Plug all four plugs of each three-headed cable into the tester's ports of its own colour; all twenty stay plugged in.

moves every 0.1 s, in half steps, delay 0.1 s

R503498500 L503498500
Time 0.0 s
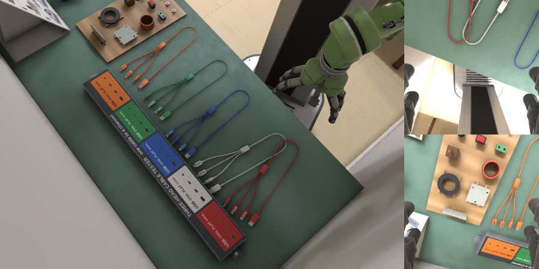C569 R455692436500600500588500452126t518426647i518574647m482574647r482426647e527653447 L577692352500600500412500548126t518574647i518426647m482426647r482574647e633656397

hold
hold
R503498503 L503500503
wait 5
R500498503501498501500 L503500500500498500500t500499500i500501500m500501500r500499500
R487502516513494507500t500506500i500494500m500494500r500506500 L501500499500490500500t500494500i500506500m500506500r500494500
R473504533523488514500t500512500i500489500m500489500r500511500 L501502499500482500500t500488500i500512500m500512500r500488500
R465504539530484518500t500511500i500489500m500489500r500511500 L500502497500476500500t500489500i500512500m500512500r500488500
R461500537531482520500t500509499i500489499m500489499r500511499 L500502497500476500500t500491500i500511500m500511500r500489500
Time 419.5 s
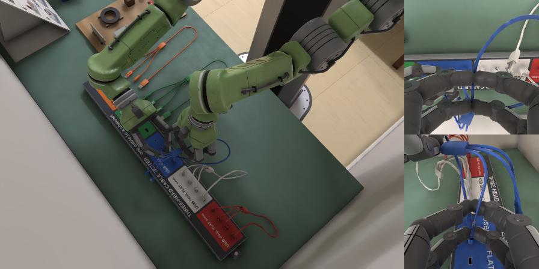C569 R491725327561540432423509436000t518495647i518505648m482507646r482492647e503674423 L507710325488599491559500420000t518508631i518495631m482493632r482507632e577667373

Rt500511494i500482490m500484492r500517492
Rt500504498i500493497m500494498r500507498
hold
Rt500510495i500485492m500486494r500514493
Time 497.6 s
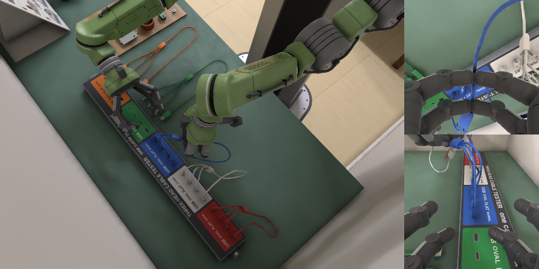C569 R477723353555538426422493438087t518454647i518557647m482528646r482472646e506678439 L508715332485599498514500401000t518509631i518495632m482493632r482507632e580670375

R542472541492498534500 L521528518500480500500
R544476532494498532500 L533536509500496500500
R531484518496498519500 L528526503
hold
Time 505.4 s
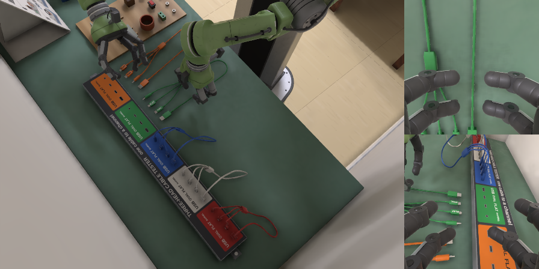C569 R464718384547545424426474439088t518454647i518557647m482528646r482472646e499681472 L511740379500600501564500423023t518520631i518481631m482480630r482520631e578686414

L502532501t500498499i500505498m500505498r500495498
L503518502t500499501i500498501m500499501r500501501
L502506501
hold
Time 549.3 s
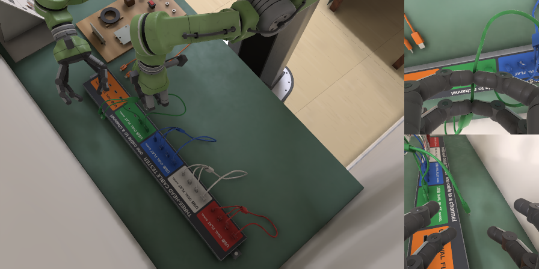C569 R441719364535546419412487455078t518460647i518553647m482526647r482474647e483676458 L480710358490599495545500411000t518508631i518495631m482494631r482507631e551668398

R536506484494492538500t500512500i500488500
R533506485494492535500t500505500i500488500
R521504491496496522500t500505500i500488500
Rt500503500i500488500
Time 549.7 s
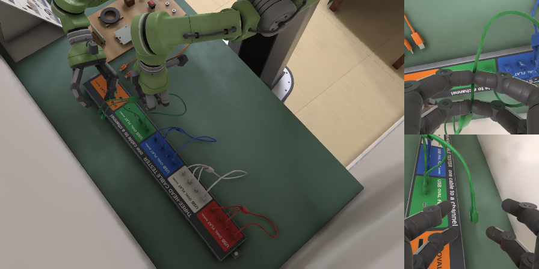C569 R448721360527551419421464451051t518472647i518539647m482525647r482475647e490680461 L480710358490599495545500411000t518508631i518495631m482494631r482507631e551668398

Ri500488500
R502498501500500500500t500511497i500485497m500484495r500516495
R503498500t500502500i500498500m500497500r500503500
R505504489503500500500t500502500i500497500m500498500r500502500
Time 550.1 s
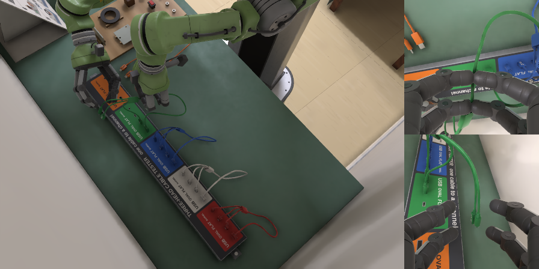C569 R448721360526552419421463451029t518479645i518524646m482519645r482481645e490680461 L480710358490599495545500411000t518508631i518495631m482494631r482507631e551668398

R508510476507500498500t500501500i500496499m500498500r500501500
R510514470508500496500t500513495i500479493m500482493r500518493
R508516471510500497500t500500501i500497501m500502501r500498501
R508516471510502497500
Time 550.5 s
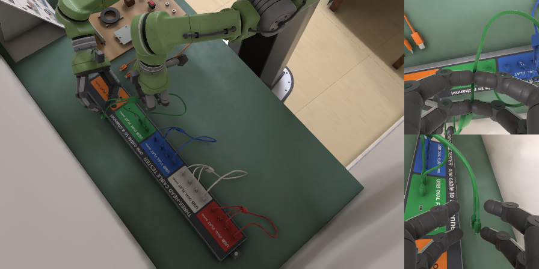C569 R449724355528555421421466449013t518485644i518514643m482511643r482489643e488678456 L480710358490599495545500411000t518508631i518495631m482494631r482507631e551668398

R507514473508502496500r500489504
R507508483i500504501
R505500494503500500500
hold
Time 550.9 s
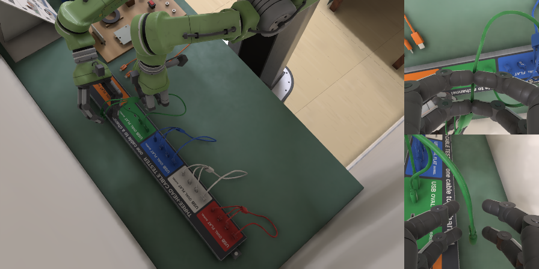C569 R450727351528558423420471448026t518479647i518520647m482521647r482480646e487677453 L480710358490599495545500411000t518508631i518495631m482494631r482507631e551668398

hold
hold
hold
hold
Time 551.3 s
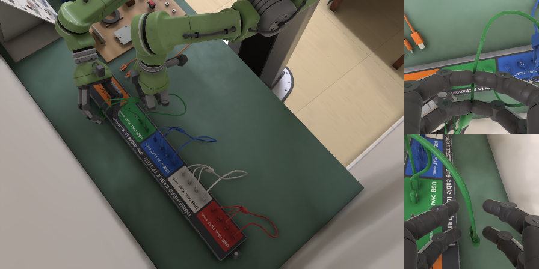C569 R450726351528558424420471448026t518479647i518521647m482521647r482479646e487677453 L480710358490599495545500411000t518508631i518495631m482494631r482507631e551668398

Rt500504500i500497500m500497500r500502500
R501498498t500506500i500495500m500495500r500504500
Rt500506500m500494500
Rt500506500i500495500m500494500r500504500
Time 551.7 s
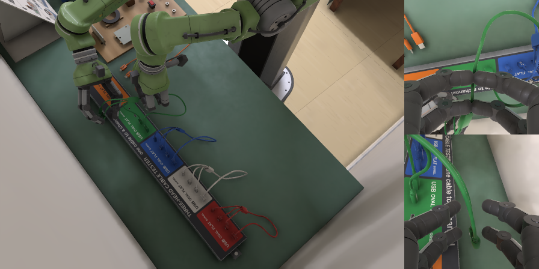C569 R450726350528558424420471448019t518483647i518518647m482518647r482482646e486677452 L480710358490599495545500411000t518508631i518495631m482494631r482507631e551668398

R502498501t500506500i500495500m500494500r500505500
Rt500506500i500495500m500494500
Rt500506500i500495500m500494500r500505500
Rt500506500i500495500m500494500r500505500
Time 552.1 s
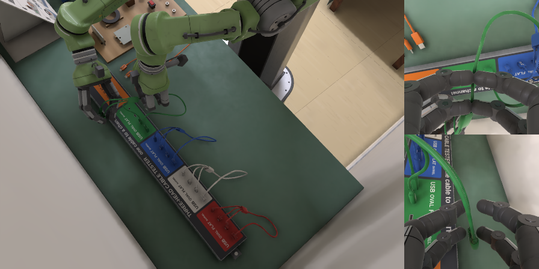C569 R450726350528558424420471448006t518490647i518512647m482511647r482486646e486676452 L480710358490599495545500411000t518508631i518495631m482494631r482507631e551668398

Rt500505500i500495500m500494500r500505500
Ri500495500m500499500r500500499
Rm500497498r500502499
Rt500511494i500485492m500482491r500517492
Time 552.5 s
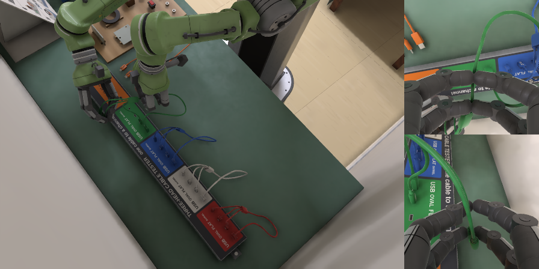C569 R450726350528558424420471448000t518495647i518508647m482509648r482487647e486676452 L480710358490599495545500411000t518508631i518495631m482494631r482507631e551668398

Rt500520488i500473484m500470483r500529485
Rt500513493i500483491m500481491r500519492
Rt500505498i500494497m500492497r500509497
R503496502t500502499i500498498m500495498r500506498 L504498501500502500500
